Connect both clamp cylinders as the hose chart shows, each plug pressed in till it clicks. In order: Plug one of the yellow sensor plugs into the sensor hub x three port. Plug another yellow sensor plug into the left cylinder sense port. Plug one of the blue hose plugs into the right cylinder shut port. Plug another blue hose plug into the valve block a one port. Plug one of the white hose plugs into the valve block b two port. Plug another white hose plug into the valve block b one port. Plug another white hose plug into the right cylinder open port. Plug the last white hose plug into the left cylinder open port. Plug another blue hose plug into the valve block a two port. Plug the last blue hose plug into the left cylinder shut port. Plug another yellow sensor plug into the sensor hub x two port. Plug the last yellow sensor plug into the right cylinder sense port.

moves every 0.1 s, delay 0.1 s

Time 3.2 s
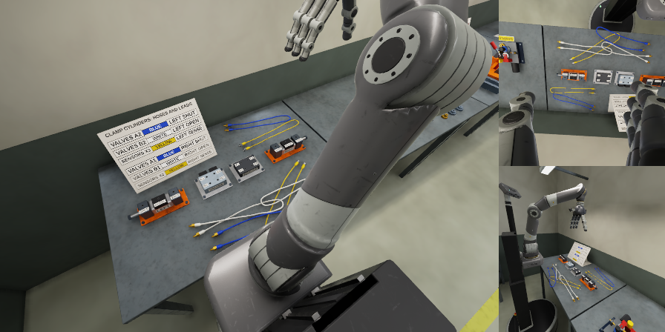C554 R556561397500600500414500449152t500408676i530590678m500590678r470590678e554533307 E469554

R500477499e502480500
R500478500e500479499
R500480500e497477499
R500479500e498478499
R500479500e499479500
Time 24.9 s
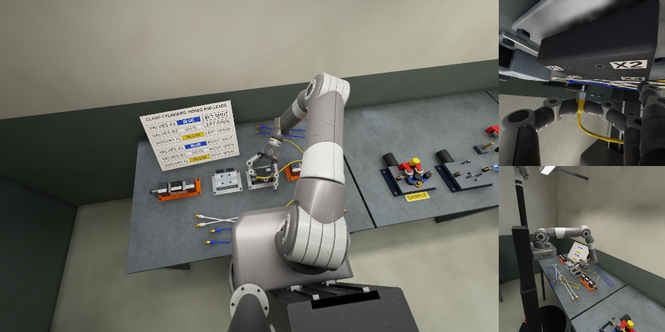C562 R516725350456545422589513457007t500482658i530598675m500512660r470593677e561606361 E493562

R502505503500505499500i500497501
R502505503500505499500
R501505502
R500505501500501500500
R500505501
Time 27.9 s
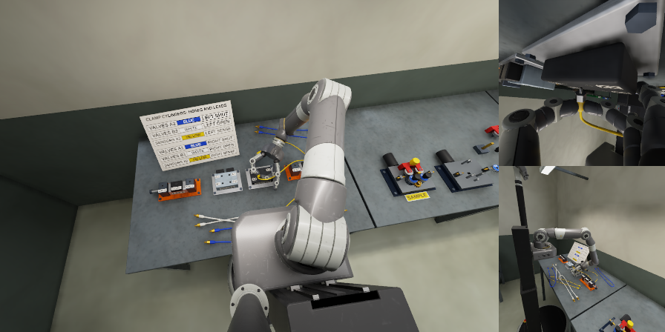C562 R518729355450545426585512449006t500483658i530594676m500512661r470595676e564611361 E493562

hold
hold
hold
hold
hold
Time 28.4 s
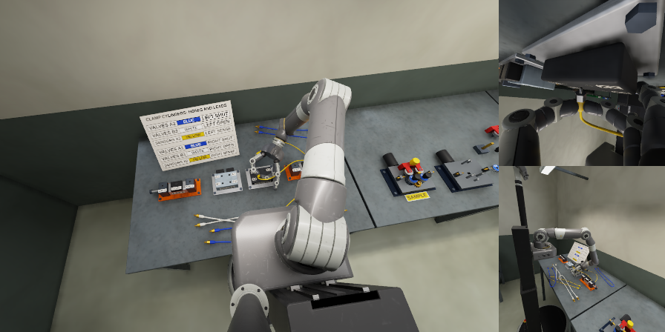C562 R518729355450545426585512449006t500483658i530594676m500512661r470595676e564611361 E493562

hold
hold
hold
hold
hold
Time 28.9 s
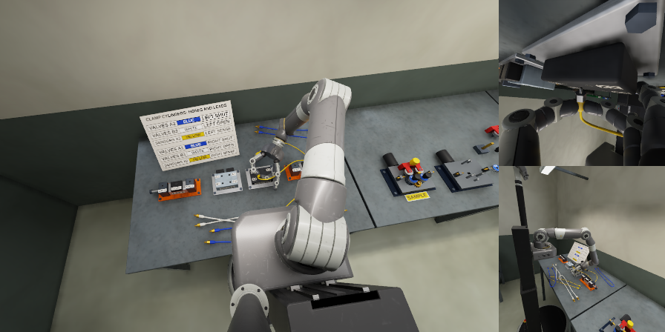C562 R518729355450545426585512449006t500483658i530594676m500512661r470595676e564611361 E493562

hold
hold
hold
hold
hold
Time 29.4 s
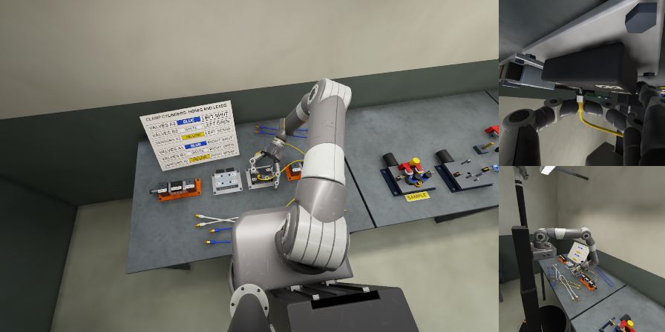C562 R518729355450545426585512449006t500483658i530594676m500512661r470595676e564611361 E493562

hold
hold
hold
hold
hold
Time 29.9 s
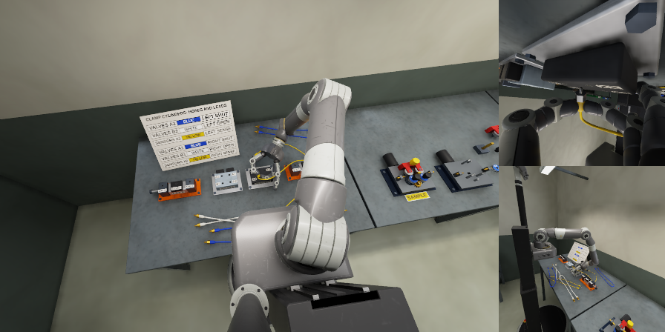C562 R518729355450545426585512449006t500483658i530594676m500512661r470595676e564611361 E493562

hold
hold
hold
hold
hold
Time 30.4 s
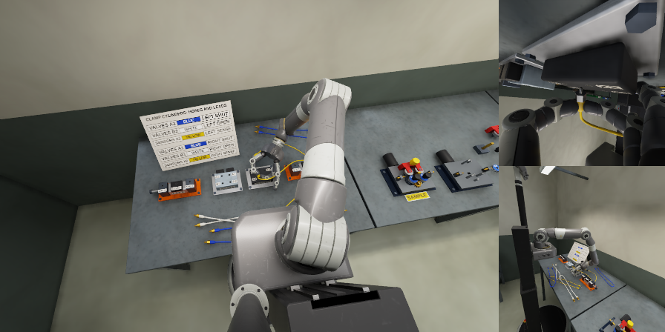C562 R518729355450545426585512449006t500483658i530594676m500512661r470595676e564611361 E493562

hold
hold
hold
hold
hold
